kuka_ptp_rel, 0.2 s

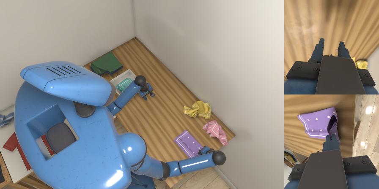R joints 27 16 88 28 -112 -19, 494 -316 881, 4 46 -89, 2 -89 -46, 3. L joints 2 3 113 5 -104 86, 482 210 902, 20 -8 -98, 98 -6 20, 40. Torso joints 713. Base. Camera -26 -515 2378, 28 44 -85, 80 -60 -5

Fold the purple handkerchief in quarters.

R: PTP_REL {A1 -3.65, A2 -2.55, A3 6.83, A4 -4.66, A5 0.53, A6 2.65}
R: GRIP(0.0)
